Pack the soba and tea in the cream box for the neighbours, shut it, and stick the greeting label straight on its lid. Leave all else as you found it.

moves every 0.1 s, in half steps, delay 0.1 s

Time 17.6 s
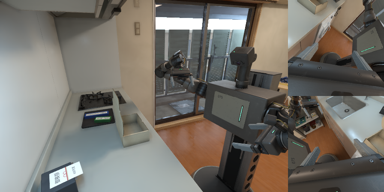C521 R557563461502561420400500498110e536557565 L594588372468550581579467551110e667592301

hold
R500496500 L500498500
R500490500e500490500 L500490500e500490500
R500478500e500478500 L500478500e500478500
R500468500e500466500 L502468501e502466501
R502458501e500458500 L502458501e500458500
R502450501e500452500 L500450500e497452501
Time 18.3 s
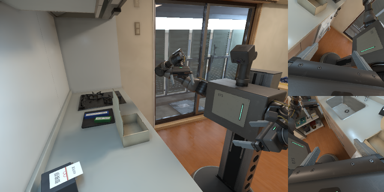C521 R557559461502561420400500498110e536553564 L594584372468550581579466551110e667589301

R500440500e499446497 L500440500e496446499
R500442500e499446497 L500442500e496448499
R500450500e500450500 L500450500e500452500
R500452500e500452500 L500452500e500452500
R500452500e500452500 L500450500e500452500
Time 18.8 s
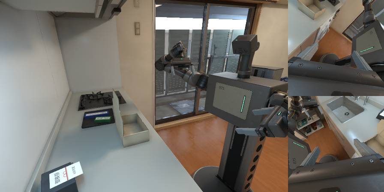C521 R557546461502561420400500498110e536540564 L594571372468550581579466551110e666576301

R500454500e500454500 L500454500e500454500
R500456500e500456500 L500456500e500454500
R500456500e500456500 L500456500e503456499
R500458500e500458500 L500458500e502456501
R502456501e500456500 L500456500e500458500
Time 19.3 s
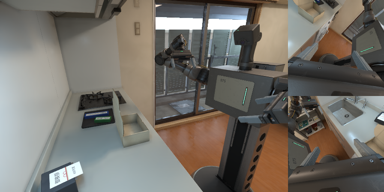C521 R557534461502561420400500498110e536529564 L594559372468550581579466551110e666564301

R500454500e500456500 L500454500e500456500
R500456500e500456500 L500456500e500458500
R500458500e500458500 L500458500e500458500
R500458500e500458500 L500458500e500458500
R500458500e500458500 L500458500e500458500
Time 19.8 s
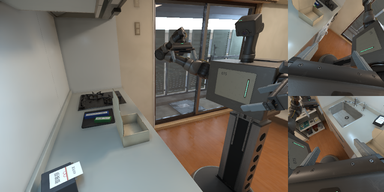C521 R557523461502561420400500498110e536518564 L594549372468550581579466551110e666554301

R500460500e499458502 L502460501e502458501
R502456501e500454500 L502456501e502454501
R502452501e500452500 L500452500e500452500
R500454500e502454501 L500454500e500452500
R500464500e501460503 L500462500e503458499
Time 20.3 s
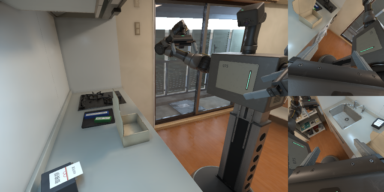C521 R557512461502561420400500498110e536507564 L594538372468550581579466552110e666543301

R500474500e499470504 L500474500e507466500
R500484500e499482504 L500484500
hold
hold
hold
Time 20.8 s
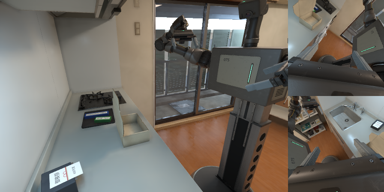C521 R557507461502561420400500498110e536500565 L594532372468550581579467552110e667536301

B502500496
B507500484
B515500467
R493502503 L493502503 B522499452
B527499440
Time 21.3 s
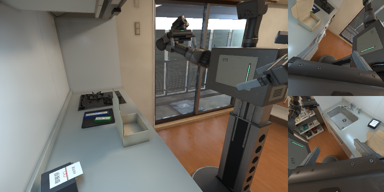C521 R555506466496561421400500505110e539500569 L586532374473550583582467546110e657536299

R492502504 L491502503 B529498434
B530498433
L503496502 B529498437
B524499447
B519499458
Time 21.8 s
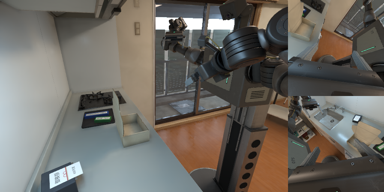C521 R542507486477560424404500529110e553501589 L550532389495550587591466525110e603536299

L504500498 B512499473
R504498498 B505500491
R505498496 L508498496 B503500509
B506500525
R500498493 B511500540
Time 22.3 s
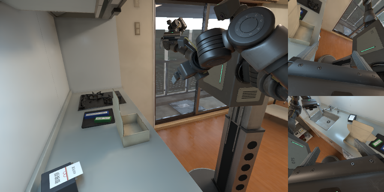C521 R539507490474560425406500533110e557501594 L543532393499550587592467521110e584536301

L493502495 B515500552
B518501563
L498502496 B519501569
B520501571
B520501569
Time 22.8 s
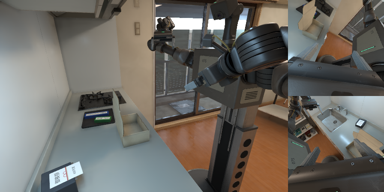C521 R525507466491561421401501512110e523500575 L549532373480550584585466540110e609536294

B518501564
B516501556
B513500544
B508500529
L502498504 B503500514
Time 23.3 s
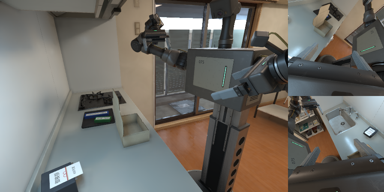C521 R516507442507561421400501491110e490500546 L560532356463550578575466557110e637536291

R504498508 L503498507
L500498507
hold
hold
hold
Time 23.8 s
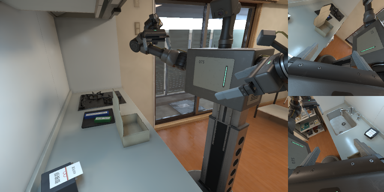C521 R517507442508560421401500490110e487500543 L561532356462550578574467558110e640536292

hold
hold
L502498501
hold
hold
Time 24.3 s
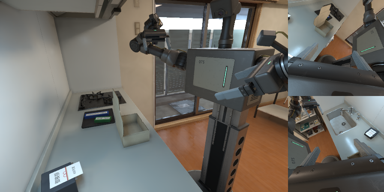C521 R517507442508561421401500490110e487500543 L561532356462550578574466558110e640536292

R477516518505502506500
R455532540509506511500
R434546559514510515500
R425552570516512516500e534520560
R416556571516514516500e544516567
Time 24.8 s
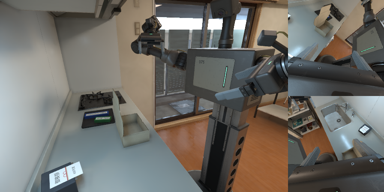C521 R507513450500566425400493494110e489503548 L561532356462550578574466558110e640536292

R417556567515514513500e544516562
R417556564514516512500e536522550
R415556563513518509494e529526542
R413558562510522507500
R413560562509522504474
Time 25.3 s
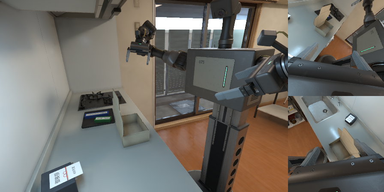C521 R486527466484574434401484506106e499509563 L561532356462550578574466558110e640536292

R418556558508522503500
R422554553506522502479
R422556548506524499500
R420558549505526496500
R416562551505528493500
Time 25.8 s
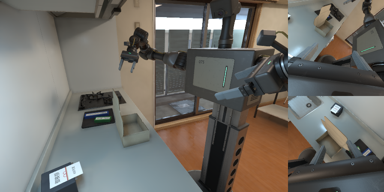C521 R466542480472577443404483523069e503518569 L561532356462550578574466558110e640536292

R414562550503528492500
R412564549501530491500
R412566549502532490500
R414568547504534488500
R416570544503534485500
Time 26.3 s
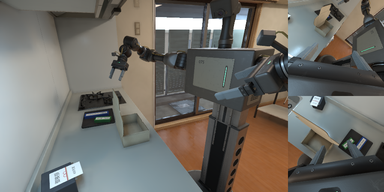C521 R445558492466581452412490545069e503523570 L561532356462550578574467558110e640536292

R418572541501534484500
R418574541503534482500e472500473
R421576540504534481500
R422576538505536482500
R426580536506536480500
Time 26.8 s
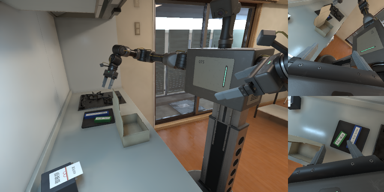C521 R425577503468588464427501568069e497524564 L561532356462550578574467558110e640536292

R427584535506536480500
R432588535509536480500
R436590533511538481500
R441594532513536482500
R448594529515534486500
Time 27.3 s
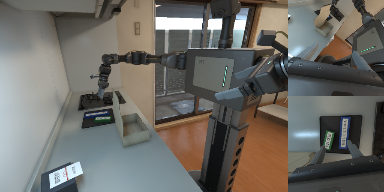C521 R409598513476595480452506587069e484527548 L561532356462550578574467558110e640536292

R461584524514528490500
R474564516512522494500
R484540509508514496500
R491520503504508498500
hold
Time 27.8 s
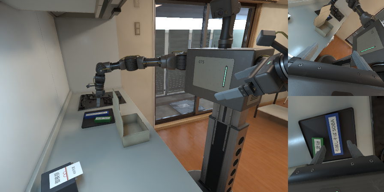C521 R401614518481598493469501595069e475534527 L561532356462550578574466558110e640536292

R500502500
hold
hold
hold
R496524495502504501500
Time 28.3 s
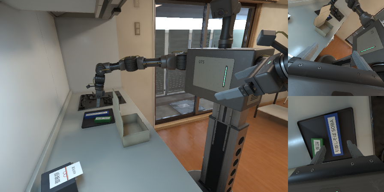C521 R401615518481598494470500595069e474535525 L561532356462550578574466558110e640536292

R491548492502508501500
R488564489500510500500
R487566491500508500500e492550431
R487562494500506500500e495554426
R488552496501502503497e501552440
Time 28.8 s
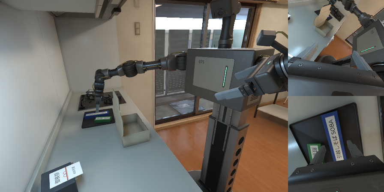C521 R399628516480598495476500597069e473543515 L561532356462550578574466558110e640536292

R488540499
R493532500
R496520499500500500497
hold
hold
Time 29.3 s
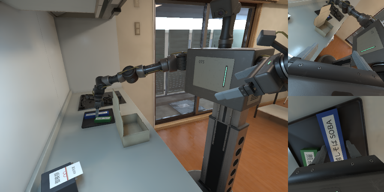C521 R397636516480598495476500597063e473552507 L561532356462550578574466558110e640536292

R500498500500500500497
hold
R500500500500500500497
R500500500
R500500500500500500497
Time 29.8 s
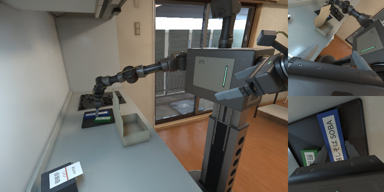C521 R397636516480598495476500597057e473552506 L561532356462550578574466558110e640536292

hold
R500500500500500500497
hold
hold
R500500500500500500497
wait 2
R502476501e496468524
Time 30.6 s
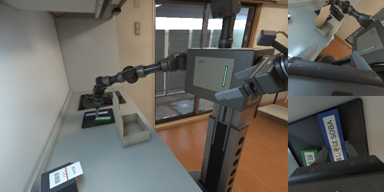C521 R397636516480598495476500597054e473552506 L561532356462550578574466558110e640536292

R502448501e493440541
R512418501496504495500e493420551
R527404497494510488500
R545404495489518480500
R560412491486524475500
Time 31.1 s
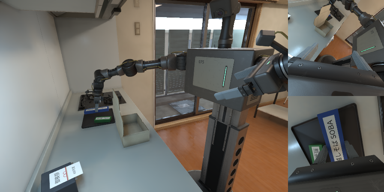C521 R399623516483598494479502598054e472539515 L561532356462550578574466558110e640536292

R568416489483528471500
R574418488485530473500e516434555
R582418484484532474500e528430583
R592418483486534475500e538432592
R598420478489536478500e547438594
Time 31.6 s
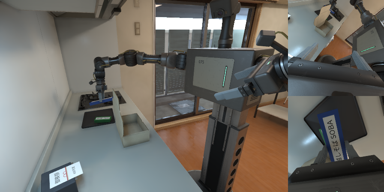C521 R415602513501599484504516599054e475523528 L561532356462550578574466558110e640536292

R603428471491536482500e553448593
R606440464493538485500e561466598
R609452459495540489500e560490593
R609466452499542497500
R605480447502540504500
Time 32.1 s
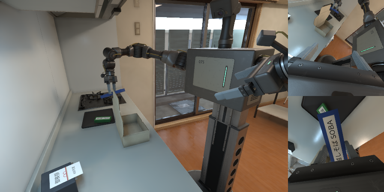C521 R440586506507597475536521591054e489512552 L561532356462550578574466558110e640536292

R597496441503540509500
R589508435504540512500
R578522430506538516500
R566534426507536517500e469482457
R555544424507536517500e448470420
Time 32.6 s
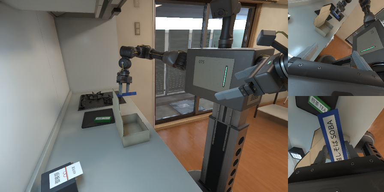C521 R462586491489597479563523574054e494516560 L561532356462550578574466558110e640536292

R543550420510538517500
R532556415510538517500
R520562412510538514500e425472307
R507564410510538510500e442486292
R497564413511538505500e463502304
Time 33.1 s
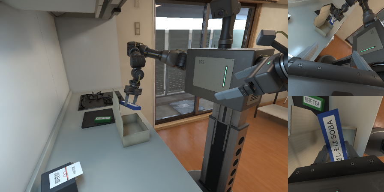C521 R472599471470595495580528554054e478509527 L561532356462550578574466558110e640536292

R492554424510534502500e479524344
R488540443507526500500e493524391
R491524467506516499500
R496510485503508499500
hold
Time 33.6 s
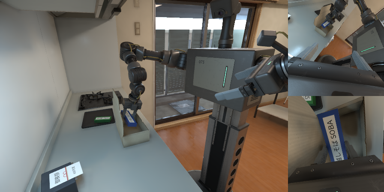C521 R470612455469594511590526534054e472512493 L561532355462550578574466558110e640536292

R501498498
hold
hold
R494520498
R488542496
